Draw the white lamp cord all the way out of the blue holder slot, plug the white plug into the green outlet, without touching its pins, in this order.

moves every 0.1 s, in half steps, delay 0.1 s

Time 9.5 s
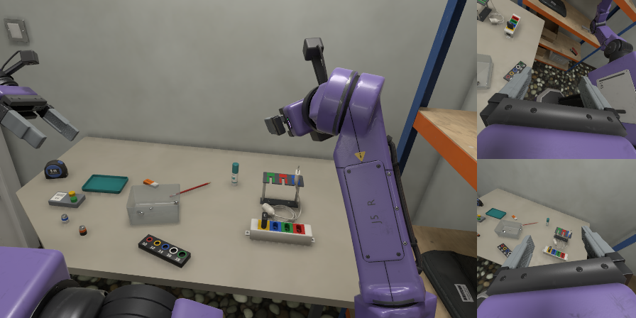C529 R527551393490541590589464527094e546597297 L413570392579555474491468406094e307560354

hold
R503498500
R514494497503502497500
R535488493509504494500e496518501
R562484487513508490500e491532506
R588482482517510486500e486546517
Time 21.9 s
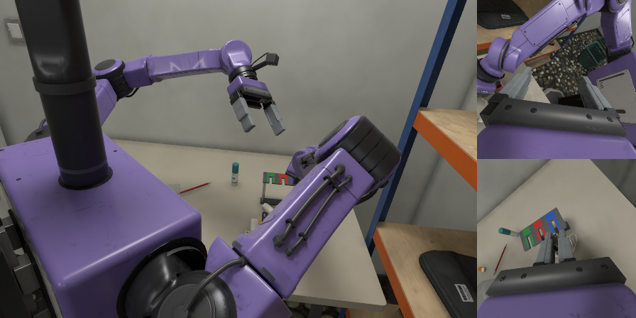C529 R554631459508570571588529461013e544550347 L518570415537555425426468440094e416560464

R498504480494532556500 L502508508502500494460
R500504482492532556500 L510518518504498488462
R502506482494532556500 L520538532508496478500
R502504482494532556500 L530556548512494470500
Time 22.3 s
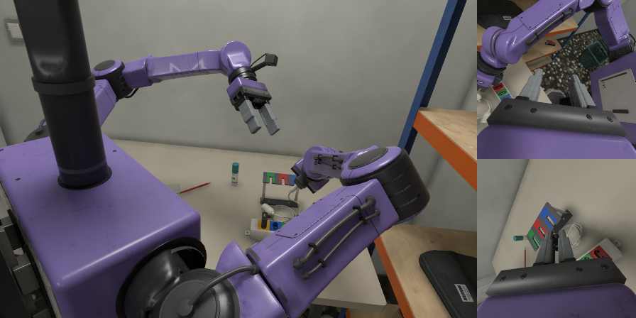C529 R554632455497574568564553444013e551557341 L518572416539555426426471440046e415561464

R500504482494532556500 L538576564516494462500
R500502482494532558500 L542588572520492456500
R502502482494532558500 L544596576522490456500
R504502482494532556500 L542602574524490456500
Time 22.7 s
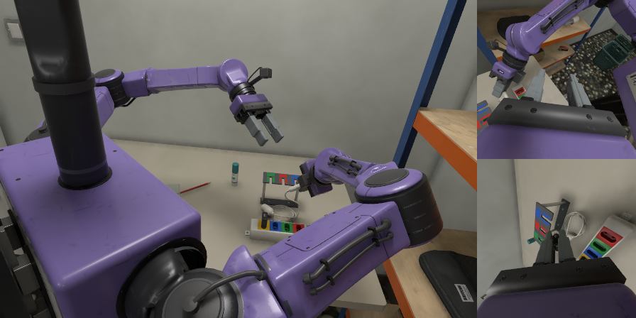C529 R554632452485573567530568433013e556562337 L524583426553551432424493435045e412568466

R502502482494530556500 L542604572524490460500
R502502484494530556500 L540608570526490460500
R502502484494532556500 L538608568526488464500
R502500484494532556500 L536608564526488466500
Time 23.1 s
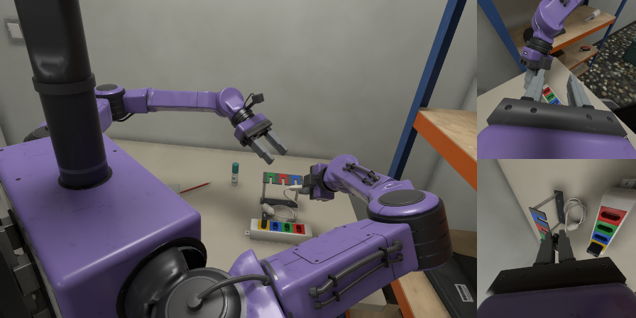C529 R554633449473568568492569428013e559568333 L532602439569545443430521432045e410579467

R502500484494532554500 L532600558522490470500
R502500484494528552500 L526586548520490476500
R502500488496522542500 L518564536514492482500
R502498490496516530500 L512542522510494488500
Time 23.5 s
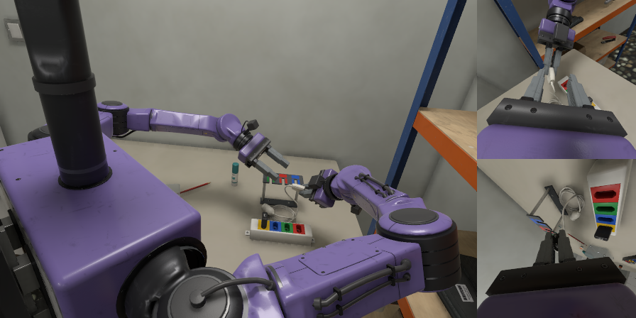C529 R555633446466561572456557431013e561572328 L538620449580538453440543433045e411591466

L506522512
hold
R500500500
hold
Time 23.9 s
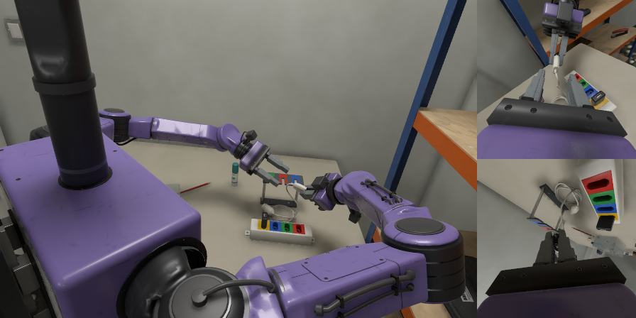C529 R555633445463557573444549433013e562574327 L539625452583536457444549434045e411595465

hold
L506502496
L514504492
L524508488500500498500
L534512484498498498500
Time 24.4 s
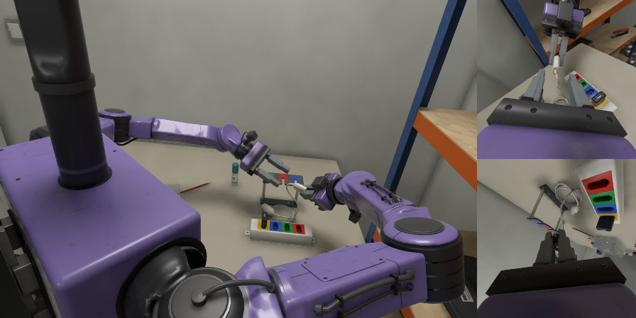C529 R555633445463557573444549433013e562574327 L540626452583536457444549434045e412595465

L538514480
L538514480
L532514484
L528512486
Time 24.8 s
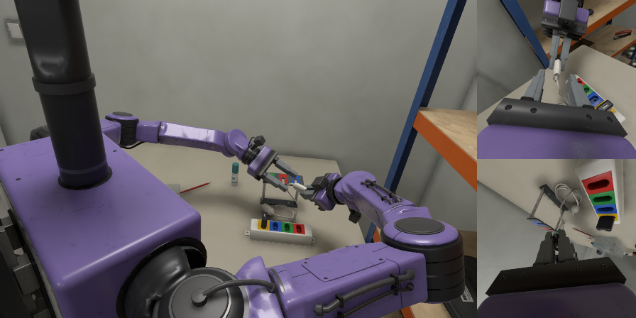C529 R555633445463557573444549433013e562574327 L546628449583535457445549433045e418597464

L520508490
L514506492500500500460
L506502496500500500460
L502500498500500500463
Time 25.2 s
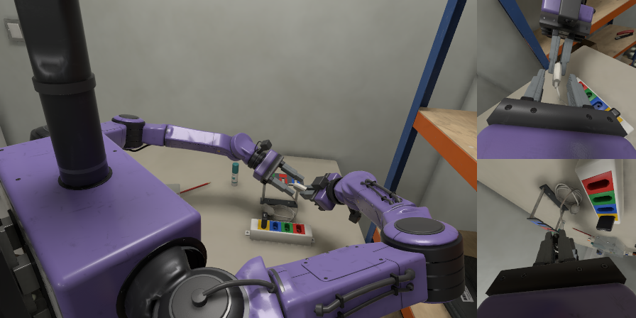C529 R555633445463557573444549433013e562574327 L550630447583535457445549433037e422598463

hold
R500500500500500502523
hold
hold
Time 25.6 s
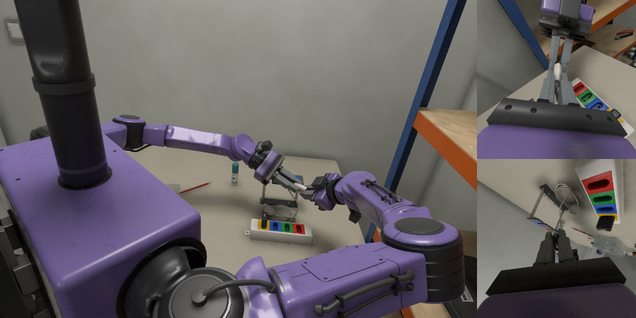C529 R555633445463557573444549433024e562574327 L551630447583535457445549433013e422598463

hold
R500498498
R502494492
R508488482500500498534
R516476468
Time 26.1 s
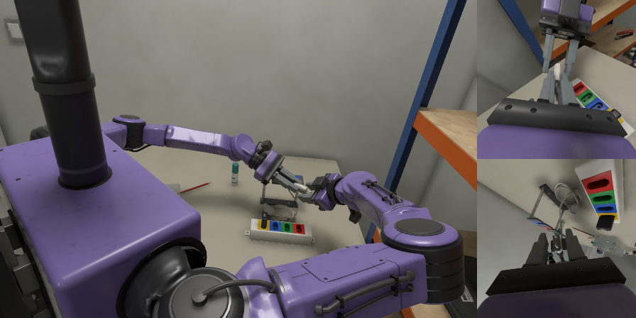C529 R555633445463557573444549433036e562574326 L551630447583535457445549433013e422598463

R524466454 L500500498502500500500
R536466440 L498502496506502504500
R546474432 L498502494512504510500
R556484426500500502500 L496504490524510520500
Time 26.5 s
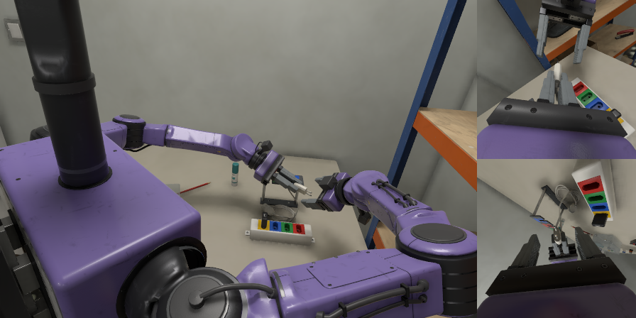C529 R559628438463557573444550433070e564570319 L551630447583536457444550433013e422598463

R560492428 L494508488534514530500e530420506
R552498440 L490510488544516536500e540402504
R538500456 L488510488548518540500
R518502476 L486510490548518540500
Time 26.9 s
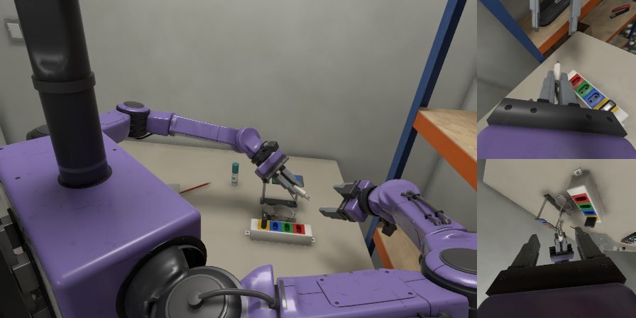C529 R569626425463557574444549434070e565570308 L550631444573555459432551447013e427586464

L486506490548518540500
L486510490548518540500
R500500500 L486512486548518540500
L488514482548518542500
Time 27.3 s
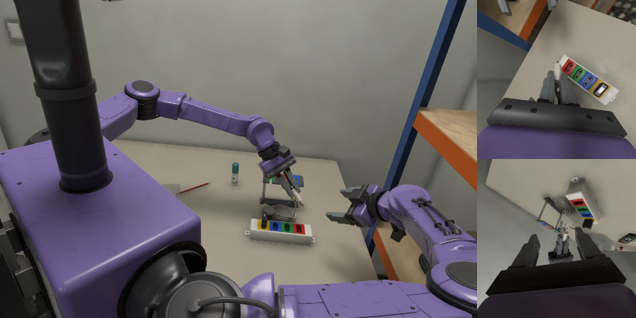C529 R571626422463557573444549433070e565572306 L547633443553580472416545470013e436571461

L490514480548518542500
L492514480550518540500
L492514480548518540500
L492516480546518538500
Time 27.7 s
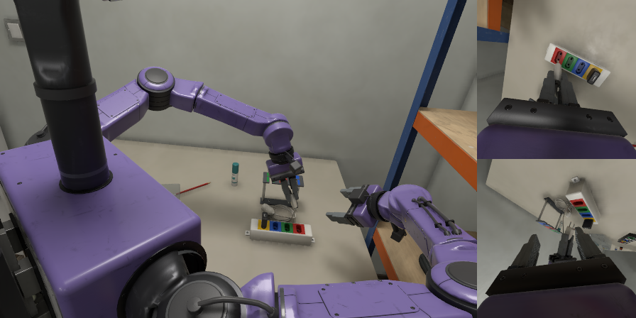C529 R572626422463557573444549433070e565572306 L545636440529595494405528491013e449560451

L492520482542518536500
L494530486534514528500
L498536490526510522500
L500540494516506514500
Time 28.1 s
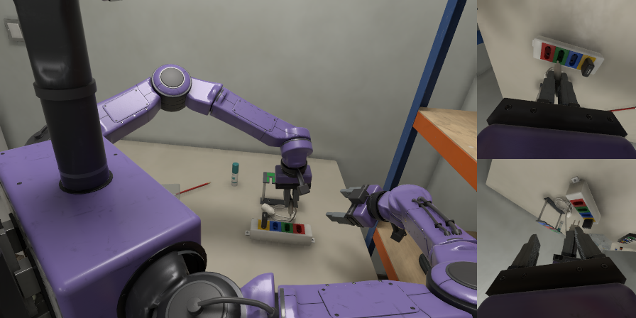C529 R572626422463557573444549433070e565572306 L544639437509598518400508506013e461556438

L500536496510504508500
L498528498
L500516500
hold
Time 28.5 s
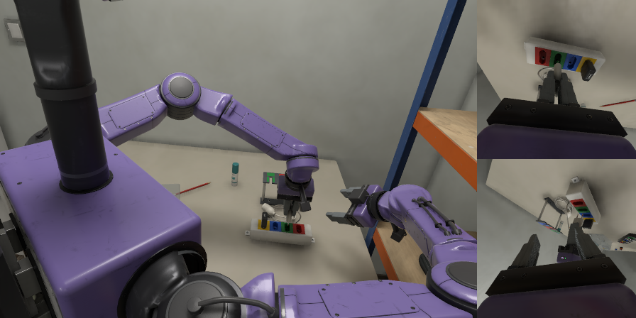C529 R572626422463557573444549433070e565572306 L544646436503597526400500509013e466560434

L500502500
hold
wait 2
L500502498
L500508498500500502500
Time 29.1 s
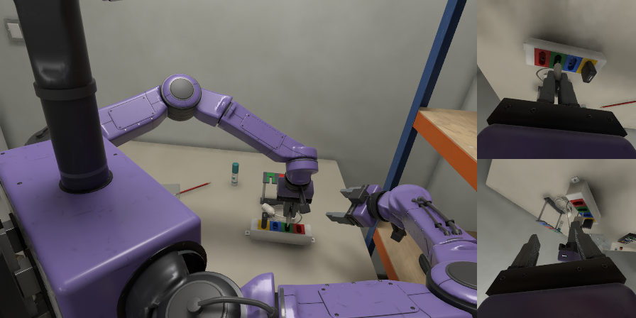C529 R572626422463557573444549433070e565572306 L544647436503597526400500509013e466560434

L500516498
L500524498500502502500
L500526498
L500526500
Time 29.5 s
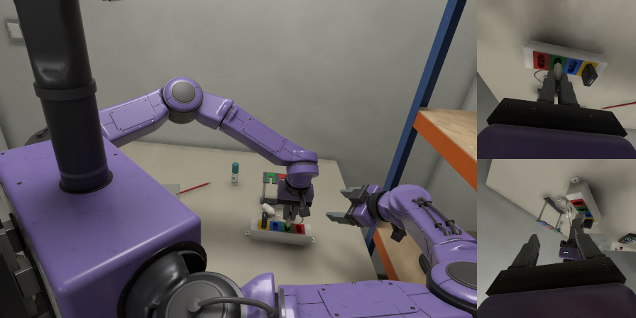C529 R572626422463557573444549433070e565572306 L544650436502597525401499510013e467562433

L500524500
L498522500
L500520500
L500520500
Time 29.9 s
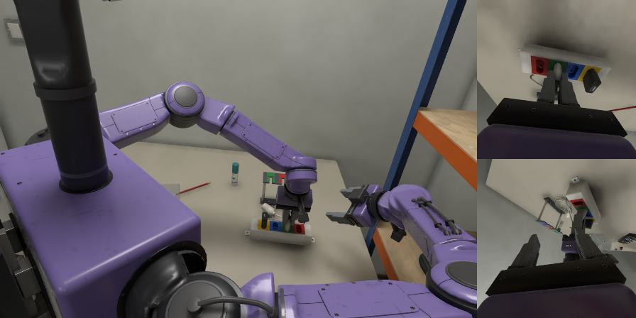C529 R572626422463557573444549433070e565572306 L544654436502597525401499510013e468564433

L500522500
L498524500
L500526502
L498526502
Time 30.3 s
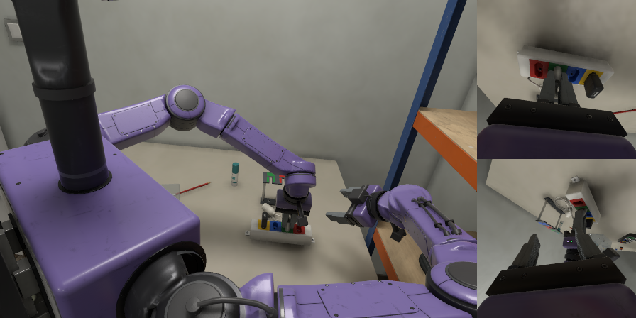C529 R571626422463557573444549433070e565572306 L544657436502597526401500510013e469566433

L498528502
L498528502
R502502504500500500500
hold
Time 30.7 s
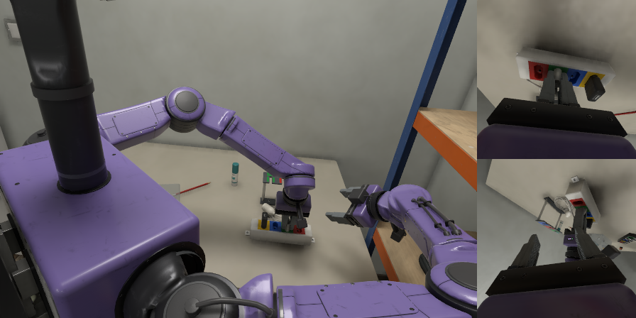C529 R571626422463557573444549434070e565572306 L544658436503597526401500510013e469568433

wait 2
L498516502
L498512502
L498506500
R502502502 L498502500
L498496500
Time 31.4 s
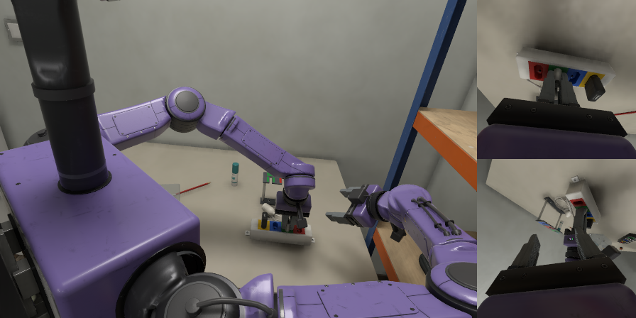C529 R571626422463557574444549434070e565572306 L544658436503597526401500510013e469567433

L498492498
hold
hold
hold
